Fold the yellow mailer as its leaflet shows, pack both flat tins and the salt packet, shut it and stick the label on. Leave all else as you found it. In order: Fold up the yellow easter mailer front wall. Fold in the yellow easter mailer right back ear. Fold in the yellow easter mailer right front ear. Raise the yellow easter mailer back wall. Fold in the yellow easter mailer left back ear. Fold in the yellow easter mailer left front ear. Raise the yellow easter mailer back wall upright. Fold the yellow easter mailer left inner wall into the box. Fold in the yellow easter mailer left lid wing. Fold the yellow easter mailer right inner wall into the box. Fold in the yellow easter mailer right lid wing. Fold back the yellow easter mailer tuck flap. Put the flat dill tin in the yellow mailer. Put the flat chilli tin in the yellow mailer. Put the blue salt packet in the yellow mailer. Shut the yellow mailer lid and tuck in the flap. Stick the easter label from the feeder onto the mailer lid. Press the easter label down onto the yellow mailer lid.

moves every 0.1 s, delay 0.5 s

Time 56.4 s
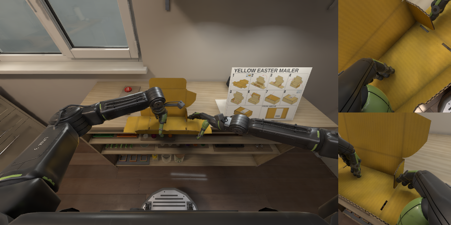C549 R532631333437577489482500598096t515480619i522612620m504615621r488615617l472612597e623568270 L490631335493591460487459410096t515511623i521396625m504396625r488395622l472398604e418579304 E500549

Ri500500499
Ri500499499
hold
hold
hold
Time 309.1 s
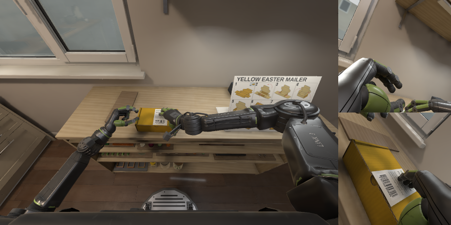C549 R497628335486597522445474579096t515479618i521616618m502618619r488616616l472613596e592568301 L458603333593518532517555418018t515470624i524437626m506437625r490460566l478461560e396617227 E500549

R501503482490499494500m504482505 L498497500
R502503483490499494500m504482505
R501504484490499494500
R501504485490500494500m503482504
R501504485490500494500
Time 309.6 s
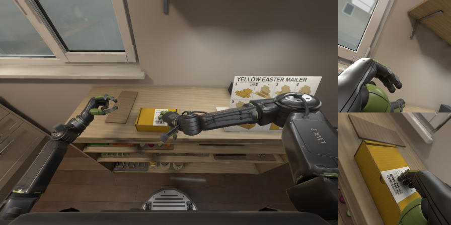C549 R497626327493599511444487582096t515479618i521615618m503617619r488616616l472613596e590563303 L435595341593518532517555418018t515470624i524437626m506437625r490460566l478461560e389611233 E500549

R501504485490499494500
R501505487491499494500
Rm502486504
R503501494
R503488496496500499500m501489504e501487500 Le500500501
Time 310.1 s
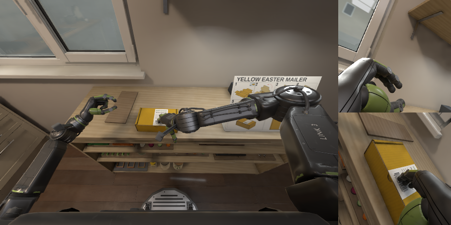C549 R497624322500600501443499582096t515479618i521615618m505615620r488616616l472613596e586558305 L435595341593518532518555418018t515470624i524437626m506437625r490460566l478461560e389611233 E500549

R508477500498500500500m500492503e510482496
R516472505501500502500m499503500e519481491 L501498499e499499500
R528474507503499502500m498512497
R540477511504500503500m498513496
R547484511503500503500m499510497
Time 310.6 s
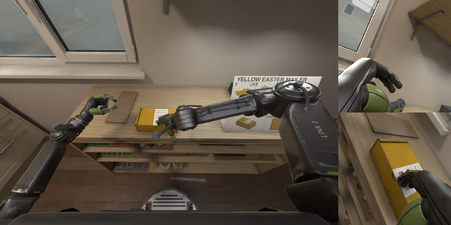C549 R497623319504600496443506582096t515479618i521615618m506606622r488616616l472613596e585556306 L435595341593518532518555418018t515470624i524437626m506437625r490460566l478461560e390611233 E500549

R548483512504500503500
R548482512505500503500
R548482512504500503500e537494458
R537486510503500502500
R518493504
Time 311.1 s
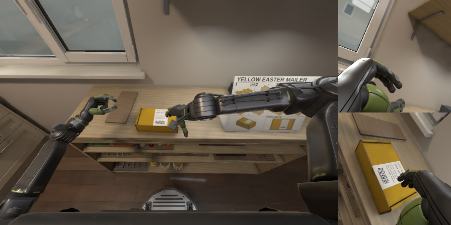C549 R513610324499600501443499582096t515479618i521615618m504614620r488616616l472613596e603548294 L435595341593518532518555418018t515470624i524437626m506437625r490460566l478461560e389611233 E500549

hold
hold
hold
R481505501497500498500
R462511503495500496500
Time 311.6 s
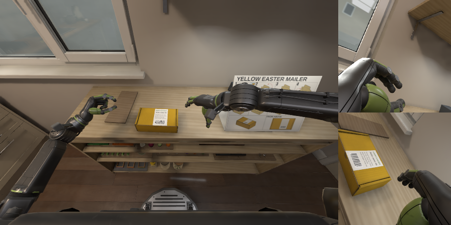C549 R532602330495600507443491582096t515479618i521615618m504615620r488616616l472613596e619546277 L435595342593518532518555418018t515470624i524437626m506437625r490460566l478461560e388611233 E500549

R452514504493500495500
R451514504493501495500
R453514504493501495500e447499538
R456514503494501495500e449498531
R465515504495500496500
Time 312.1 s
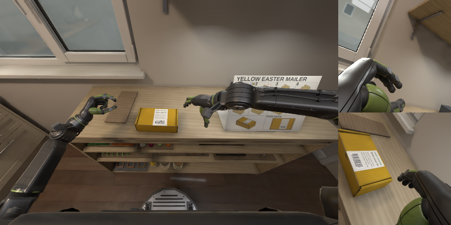C549 R524605331498600503443497582096t515479618i521615618m504615620r488616616l472613596e612546286 L435595342593518532518555418018t515470624i524437626m506437625r490460566l478461560e388611234 E500549

R476517504495500497500
R488515504496500498500
R497514504498500499500
R501511503
R502509503
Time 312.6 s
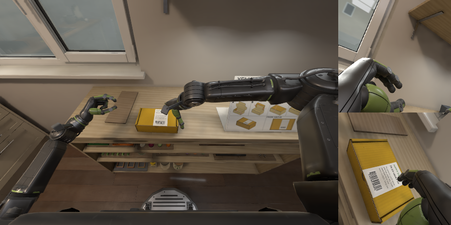C549 R503612332507599491444512582096t515479618i521615618m504615620r488616616l472613596e591545302 L435595341593518532518555418018t515470624i524437626m506437625r490460566l478461560e389611233 E500549

R502506504
R502505505
R502505507m499503500
R503505509m498505499
R504506509m498507499
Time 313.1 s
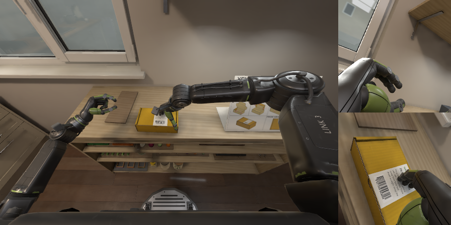C549 R498620335510598486444518581096t515479618i521615618m504615620r488616616l472613596e581550307 L435595341593518532518555418018t515470624i524437626m506437625r490460566l478461560e389611233 E500549

R504506508m498508499
R503505505m497508499
Rm497509499
hold
Rm498508500
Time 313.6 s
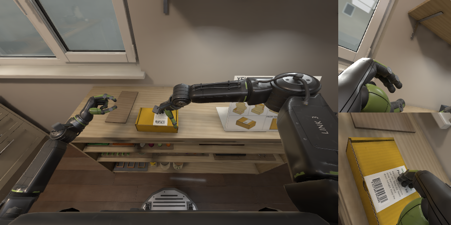C549 R498621339509599488444515581096t515479618i521615618m505612620r488616616l472613596e581551308 L435595342593518532518555418018t515470624i524437626m506437625r490460566l478461560e389611234 E500549

hold
R504506502
R504507504
R504508505
R503508505m499503500
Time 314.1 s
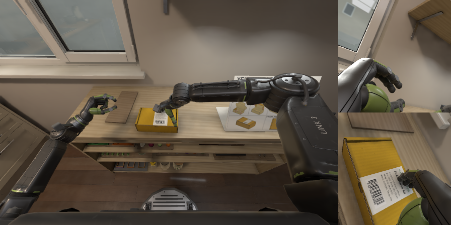C549 R497621341508599488444515581096t515479618i521615618m504616619r488616616l472613596e580552308 L435595342593518532518555418018t515470624i524437626m506437625r490460566l478461560e389611234 E500549

Rm499502501
R504506500m499501501
R504495498497501498500m499500502e499492500
R505483496499501499500
R512474493501500501500m499497501
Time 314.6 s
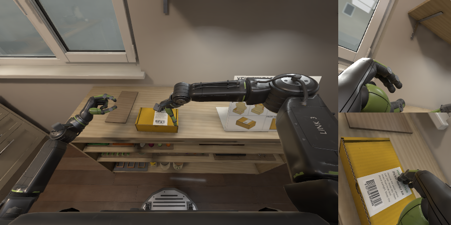C549 R497621343508599489444513581096t515479618i521615618m504619619r488616616l472613596e580552308 L435595342593518532518555418018t515470624i524437626m506437625r490460566l478461560e389611234 E500549

R523474488503500503500m501497500
R535478484505500504500m501497499
R543482483507500504500
R546485483507500504500e549495467
R546486483506500505500
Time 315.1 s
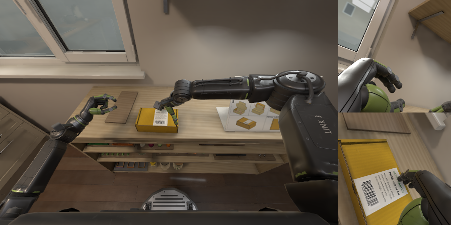C549 R499617341508599489444514582096t515479618i521615618m503620620r488616616l472613596e581549306 L435595341593518532518555418018t515470624i524437626m506437625r490460566l478461560e389611233 E500549

R546485482506500505500
R543485484506500504500
R527491489504500502500
R509497496501500501500
hold
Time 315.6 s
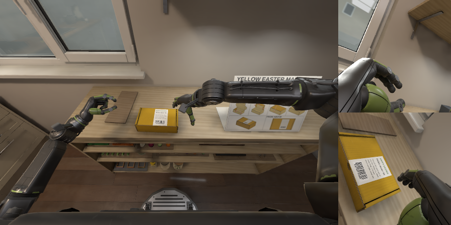C549 R521606334500600501444499583096t515479618i521615618m504616620r488616616l472613596e608545290 L435595341593518532518555418018t515470624i524437626m506437625r490460566l478461560e389611233 E500549

R499500500
hold
hold
hold
hold
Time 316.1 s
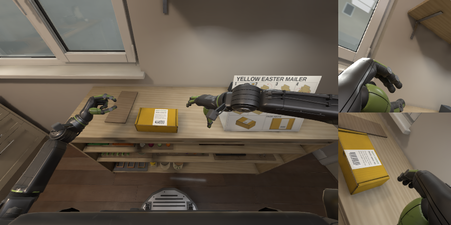C549 R533602330495600508444491582096t515479618i521615618m504616620r488616616l472613596e619547277 L435595342593518532518555418018t515470624i524437626m506437625r490460566l478461560e389611233 E500549

hold
hold
hold
hold
hold
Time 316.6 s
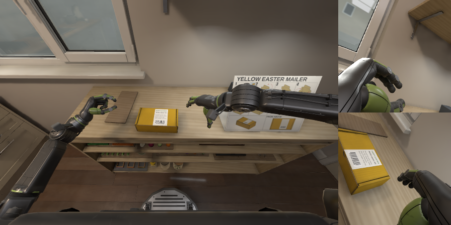C549 R533602330495600507444491582096t515479618i521615618m504616620r488616616l472613596e620547277 L435595341593518532518555418018t515470624i524437626m506437625r490460566l478461560e389611233 E500549

hold
hold
hold
hold
hold
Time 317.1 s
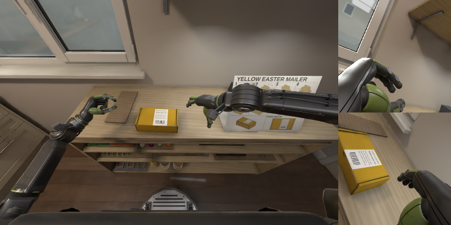C549 R533602330495600507444491582096t515479618i521615618m504616620r488616616l472613596e620547277 L435595341593518532518555418018t515470624i524437626m506437625r490460566l478461560e389611233 E500549

hold
hold
hold
hold
hold
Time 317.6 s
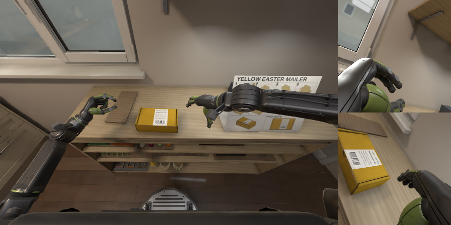C549 R533602330495600507444491582096t515479618i521615618m504616620r488616616l472613596e620547277 L435595341593518532518555418018t515470624i524437626m506437625r490460566l478461560e389611233 E500549

done
